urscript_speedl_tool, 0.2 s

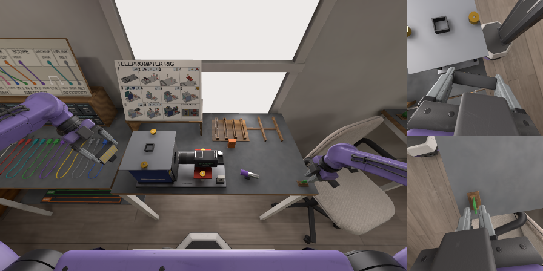R 491 660 274, 0 100 0, 1 0 100, 18. L -376 482 308, 48 85 -20, -40 1 -92, 77. Base. Head 0 52. Camera 1530, 0 78 62, 100 0 0

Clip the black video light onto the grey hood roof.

speedl(in_tool([0.000, 0.000, 0.000, 0.00, 0.00, 0.00]), a=5) # right
rq_move(207) # right
speedl(in_tool([0.098, -0.042, -0.058, -0.67, 0.01, 1.07]), a=5) # left
rq_move(73) # left
set_base([0.000, 0.000, 0.00])
set_head([0.00, 0.00])
